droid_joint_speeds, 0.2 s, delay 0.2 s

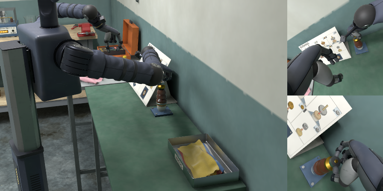R joints 70 5 -79 72 37 -70 57, 632 74 167, 1 1 -100, 98 21 1, 12, tips 11 29 107, 21 68 108, 6 44 74, -10 40 67, -21 39 60. L joints 117 64 -98 139 75 -80 77, 421 198 364, 0 -5 -100, -100 0 0, 33, tips 16 -22 125, 24 -71 126, 6 -71 126, -10 -40 66, -22 -39 59. Torso joints 817. Base. Camera -378 -1454 843, 47 80 -37, 86 -51 -2

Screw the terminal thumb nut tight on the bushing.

[0.00, 0.01, 0.00, 0.02, 0.00, -0.01, 0.01, 0.80, -0.004, -0.028, 0.006, -0.006, 0.037, 0.005, 0.000, 0.000, 0.000, 0.000, 0.000, 0.000, 0.000, 0.000, 0.000, 0.01, 0.00, 0.00, 0.01, 0.00, -0.01, 0.01, 0.65, 0.000, 0.000, 0.000, 0.000, 0.000, 0.000, 0.000, 0.000, 0.000, 0.000, 0.000, 0.000, 0.000, 0.000, 0.000, 0.000, 0.000, 0.000, 0.00]
